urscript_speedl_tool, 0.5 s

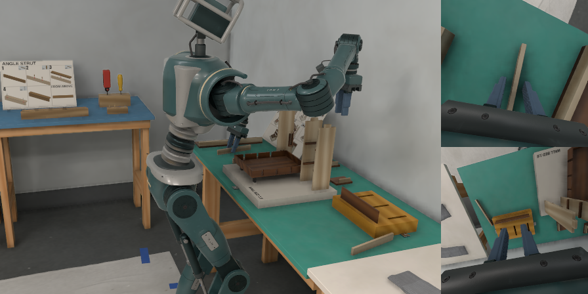R 401 355 1450, 0 100 0, -34 0 94, 24. L 76 724 2112, -30 94 -17, -51 0 86, 33. Base. Camera 744, 1 32 95, 100 -3 0

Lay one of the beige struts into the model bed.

speedl(in_tool([0.000, 0.000, 0.000, 0.00, 0.00, 0.00]), a=5) # right
rq_move(198) # right
speedl(in_tool([0.000, 0.000, 0.001, 0.00, 0.00, 0.00]), a=5) # left
rq_move(255) # left
set_base([0.000, 0.000, 0.000])
